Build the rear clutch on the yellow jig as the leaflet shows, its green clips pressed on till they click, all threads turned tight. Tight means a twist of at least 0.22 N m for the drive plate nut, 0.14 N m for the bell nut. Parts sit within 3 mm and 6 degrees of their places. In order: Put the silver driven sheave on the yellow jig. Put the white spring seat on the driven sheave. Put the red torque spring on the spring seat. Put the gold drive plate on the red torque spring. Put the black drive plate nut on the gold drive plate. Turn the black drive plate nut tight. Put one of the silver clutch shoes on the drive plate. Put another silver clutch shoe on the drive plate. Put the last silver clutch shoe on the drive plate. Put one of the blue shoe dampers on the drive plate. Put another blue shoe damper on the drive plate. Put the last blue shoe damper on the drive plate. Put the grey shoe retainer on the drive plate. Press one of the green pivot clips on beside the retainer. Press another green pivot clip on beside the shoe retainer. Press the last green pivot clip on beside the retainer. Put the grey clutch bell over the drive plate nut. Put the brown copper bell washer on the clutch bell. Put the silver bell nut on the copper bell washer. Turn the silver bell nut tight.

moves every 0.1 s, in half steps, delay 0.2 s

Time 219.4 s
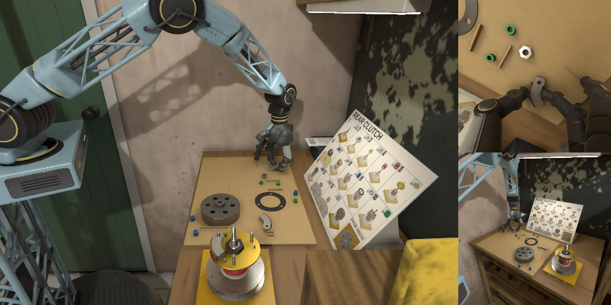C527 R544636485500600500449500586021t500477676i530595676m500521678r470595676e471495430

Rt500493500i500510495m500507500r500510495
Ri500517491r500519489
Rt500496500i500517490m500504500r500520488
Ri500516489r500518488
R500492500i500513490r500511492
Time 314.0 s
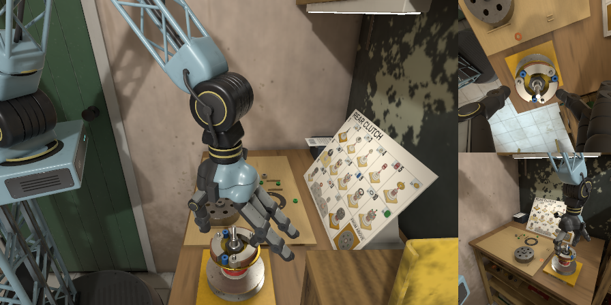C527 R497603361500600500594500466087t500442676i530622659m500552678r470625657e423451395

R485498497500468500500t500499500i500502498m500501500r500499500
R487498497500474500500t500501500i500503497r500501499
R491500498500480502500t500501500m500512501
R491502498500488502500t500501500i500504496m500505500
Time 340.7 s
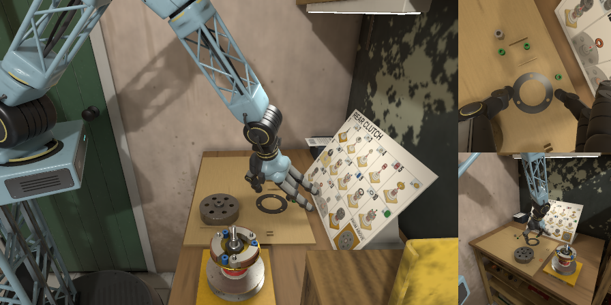C527 R532631433516594530588500452079t500448676i530622660m500550678r470623659e452472401

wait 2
R500510498
R500522498
R500528498
R500524500
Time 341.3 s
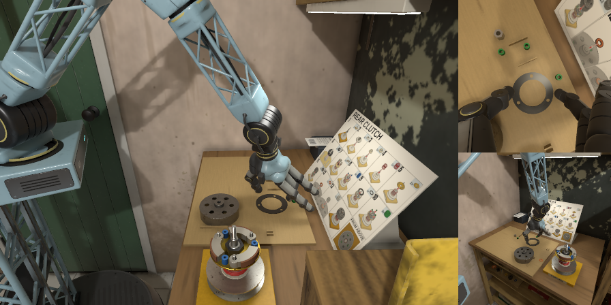C527 R531632432516594530588500452079t500448676i530622660m500550678r470623659e453474401

R498518500
R500514500
hold
hold
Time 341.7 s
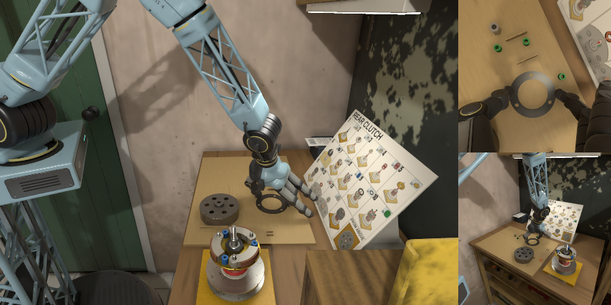C527 R531637432516594530588500452079t500448675i530622660m500550678r470623659e455476400

Rt500500501
hold
hold
hold
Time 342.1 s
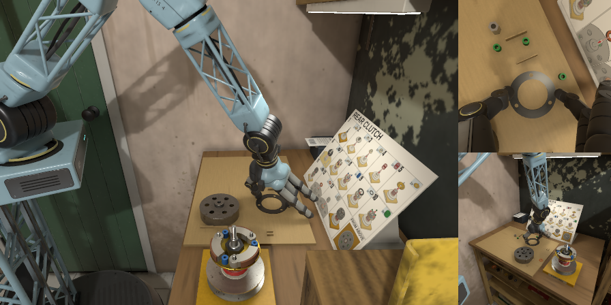C527 R531637432516594530588500452079t500448676i530622660m500550678r470623659e455476400

hold
Rt500502500i500503497m500498500r500502498
Rt500505497m500495497
Rt500509492m500491492
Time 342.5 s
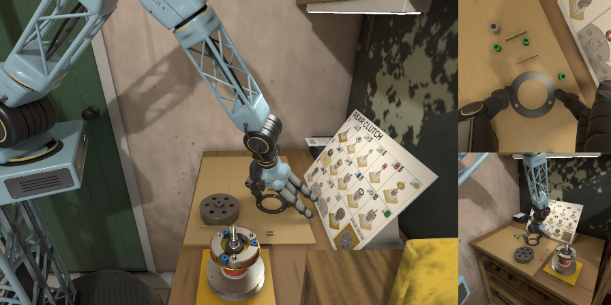C527 R531637432516594530588500452079t500448676i530622660m500550678r470623659e455476400

R500506500500500498500t500508495m500497500
R500502500t500506501i500502498m500493500r500501499
Rt500507503i500498501m500486500r500497502
Rt500508502i500494505m500484498r500493505
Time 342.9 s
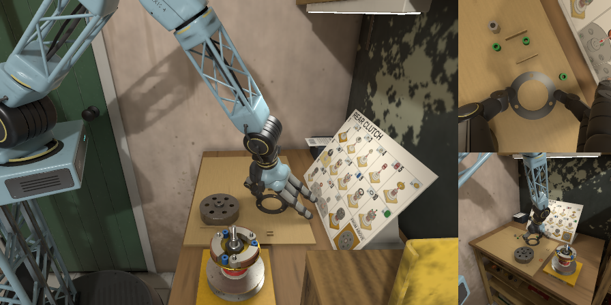C527 R531637432517594530588500452072t500452672i530620661m500547676r470622660e455476399

Ri500493505m500485497r500492506
Rt500509499i500495504m500486497r500495503
Ri500496503r500498501
Ri500494504
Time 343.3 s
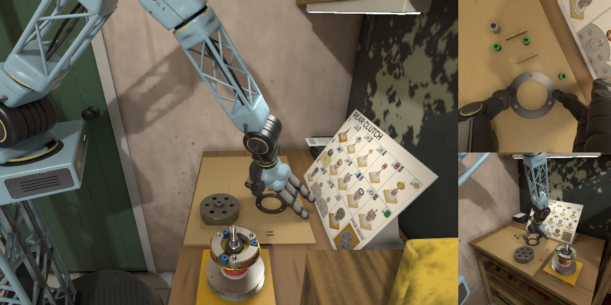C527 R531637432516594530588500452070t500452674i530612668m500545676r470608670e455476399

Ri500497502r500502499
hold
Ri500499501
hold
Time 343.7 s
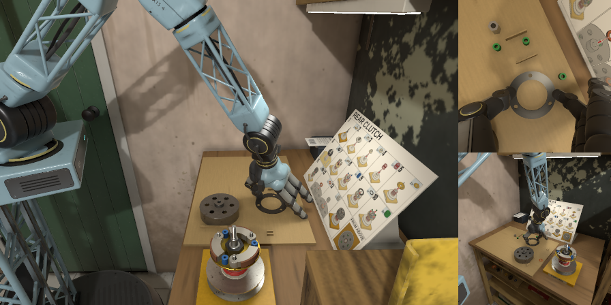C527 R531637432516594530588500452070t500452674i530608670m500545676r470607671e455476400

hold
R500502500i500501499
hold
R500500500i500500499r500499500
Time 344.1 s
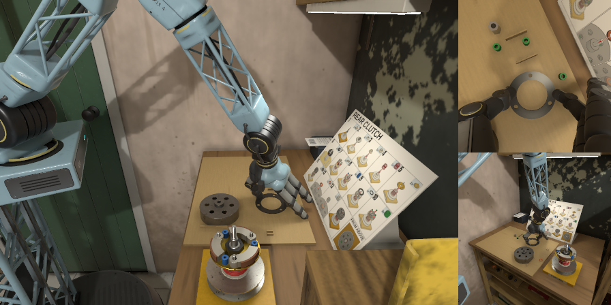C527 R531637432516594530588500452070t500452674i530606671m500545676r470608670e455476400

R500498500i500497502
Ri500494503
hold
hold
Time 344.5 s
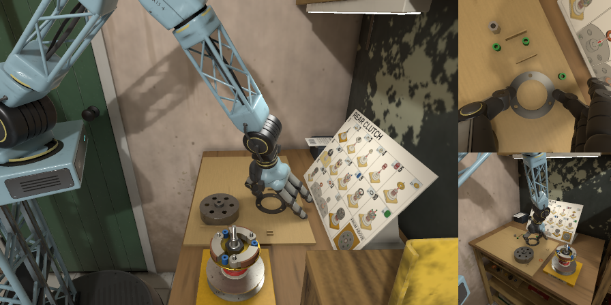C527 R531637432517594530588499452070t500452674i530603673m500545676r470604673e455476400

Ri500496502
hold
Ri500496502
hold
hold
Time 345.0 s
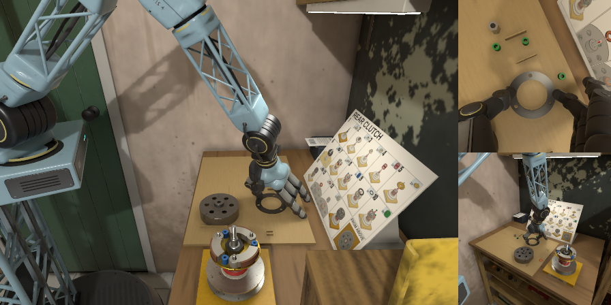C527 R531637432517594530588499452070t500452674i530598675m500545676r470603673e455476400

hold
Ri500498500
hold
R500498500
R500494500
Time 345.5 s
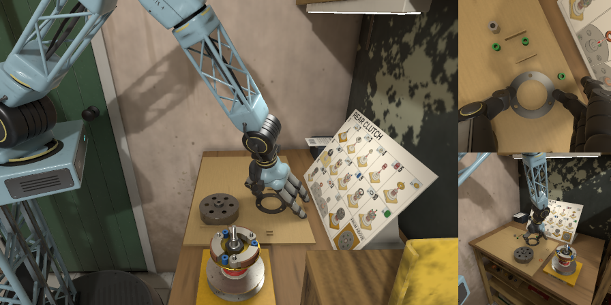C527 R531637432517594530588499452070t500452674i530595676m500545676r470603673e455476400

R500492500
R500492500
hold
hold
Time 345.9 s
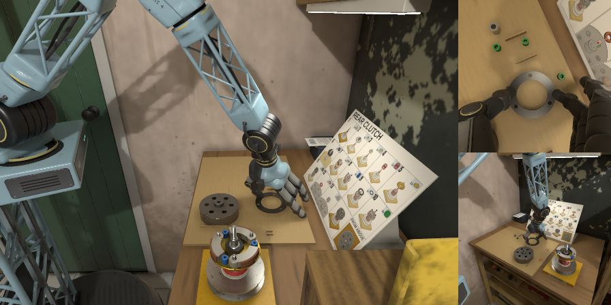C527 R531636432517594530588499452070t500452674i530595676m500545676r470602674e454475400

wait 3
R500492500
R500482500
R497468497500504500500
R493458489500508500500
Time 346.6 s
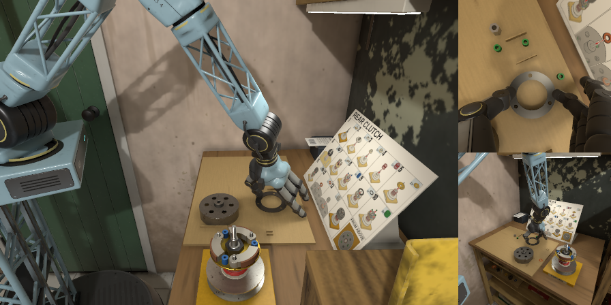C527 R532635432517594530588499452070t500452674i530595676m500545676r470602674e453474400

R488446476500512500500
R483440463500516500500
R479438451498518502500
R476438446498518502500
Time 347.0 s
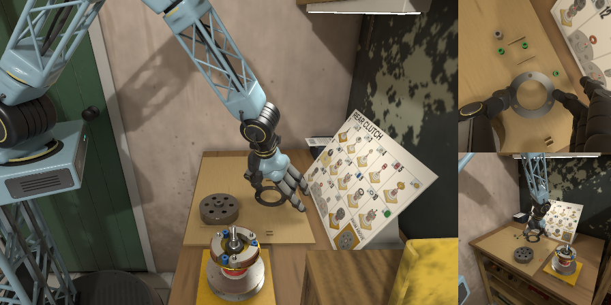C527 R530626429519594529585499447070t500452674i530595676m500545676r470602674e446466401

R475440442498518502500
R472442439500518500500
R471442437500518500500
R471444437498518502500
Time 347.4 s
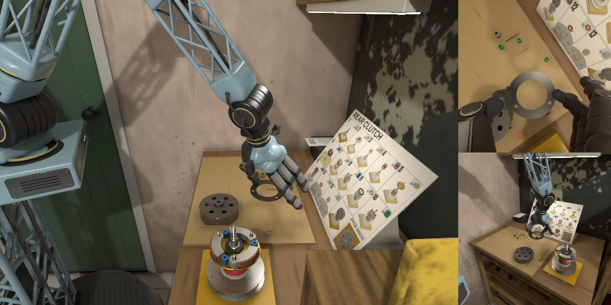C527 R525613418522594525577499436070t500452674i530595676m500545676r470602674e435457401

R471444437498518502500
R471446437498518502500
R470448433498520502500
R473448434498518502500
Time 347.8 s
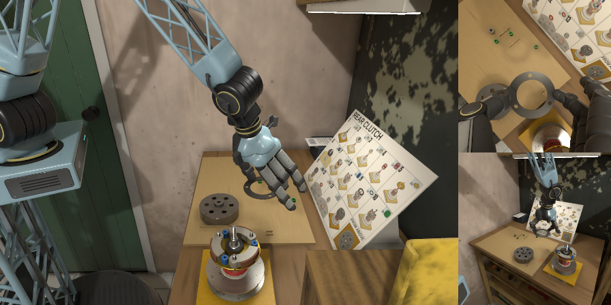C527 R520602405524594522568500427070t500452674i530595676m500545676r470602674e424450402

R471450435498518502500
R470452431500518500500
R470454429500520500500
R470456429498518502500
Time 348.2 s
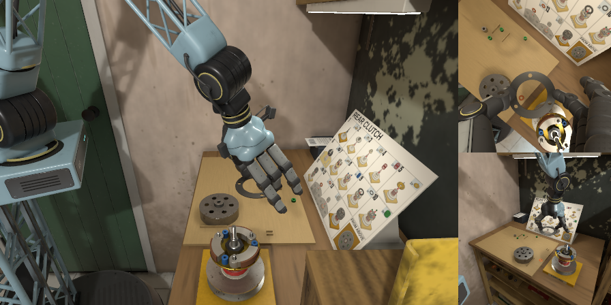C527 R514591391526595518558500418070t500452674i530595676m500545676r470602674e414445402

R467464427498518502500
R467474425498518502500
R466490424500518502500
R470502429498518502500
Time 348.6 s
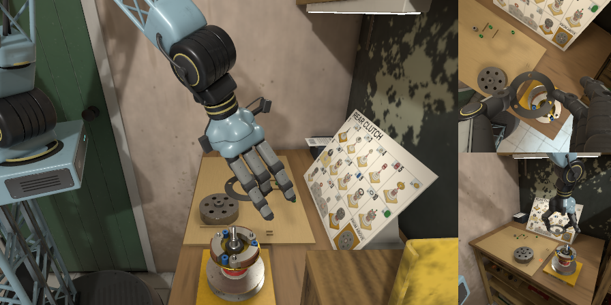C527 R507583377528595514546499411070t500452674i530595676m500545676r470602674e407442402

R474520440498516500500
R482532457498512500500
R490540476500508500500
R496540491500506502500
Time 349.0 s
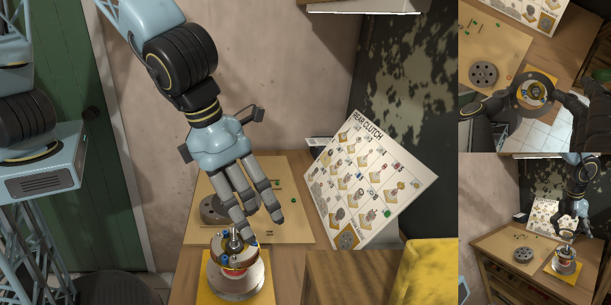C527 R502585363529595510536499407070t500452674i530595676m500545676r470602674e407442399

R498540500
R500538500
R500540500
R500538500
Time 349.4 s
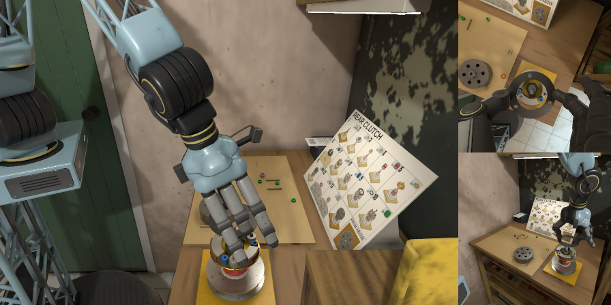C527 R501593361528596510532500405070t500452674i530595676m500545676r470602674e412445396

R498534500
R500526500
R500516500
R500510500
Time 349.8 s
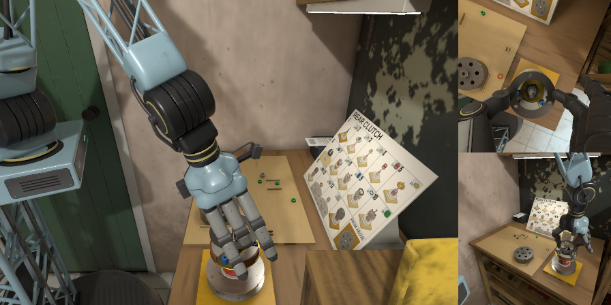C527 R501601361528596510533500405070t500452674i530595676m500545676r470602674e415447393

hold
hold
hold
hold
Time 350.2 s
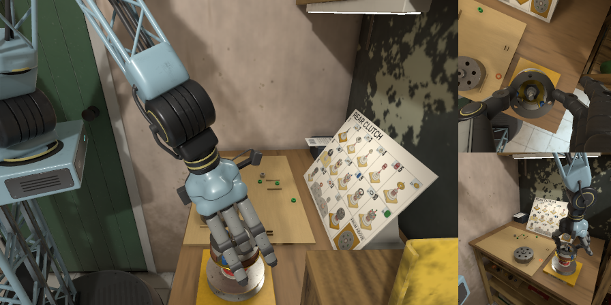C527 R501603361528596510533500405070t500452674i530595676m500545676r470602674e416448392

hold
R500500502498500500500
R503500503
R505502503498500502500
R502506500
R500510500
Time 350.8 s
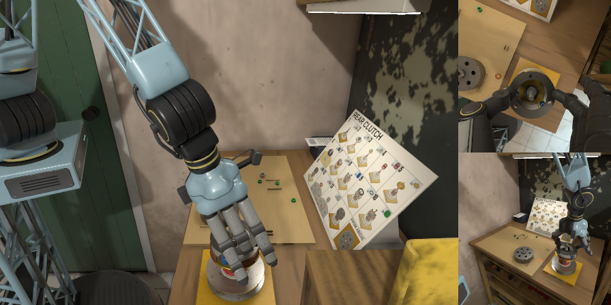C527 R501603361528596509533499405070t500452674i530595676m500545676r470602674e417448393

R500512500
R500510500
R500510500
R498508500
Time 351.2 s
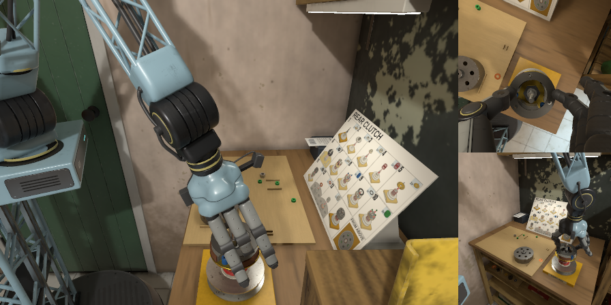C527 R501605361527596509533499405070t500452674i530595676m500545676r470602674e418449392

hold
hold
hold
R500498500t500507499m500490498r500505497
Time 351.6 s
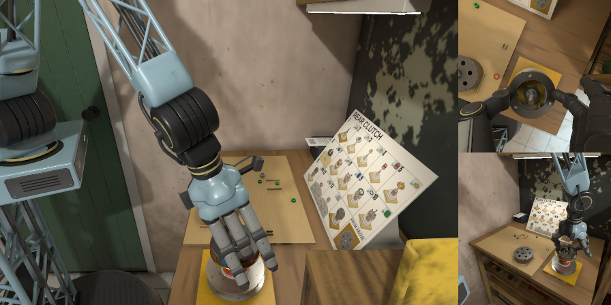C527 R501606361527596509533499405070t500452674i530595676m500545676r470602674e419449392

R500498500t500502500m500497500r500502499
Rt500500501m500500501r500501500
R500498500t500499502m500501502
Rt500498501m500501502
Rt500497501i500510495m500504502r500508495
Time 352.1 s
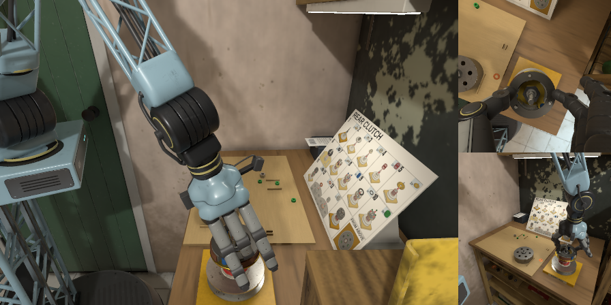C527 R501606361527596509533499405070t500451675i530595676m500545676r470602674e419449392

Rt500495500i500520489m500505500r500514491
Rt500496500m500504500r500515489
Ri500515490m500503500r500511492
R500494500i500512491r500509493
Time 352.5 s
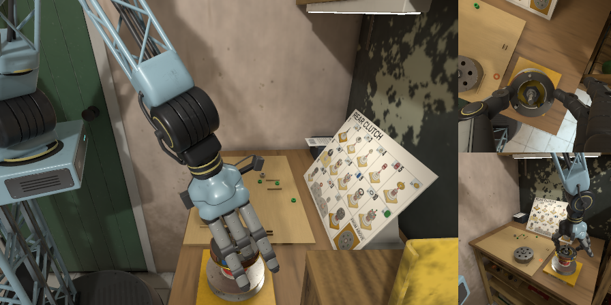C527 R501606361527596509533499405080t500447676i530611667m500550678r470613667e419449392

R500484500i500509493r500508493
R503470505i500506495r500506495
R507458515498502502500r500505496
R522456532497506505500
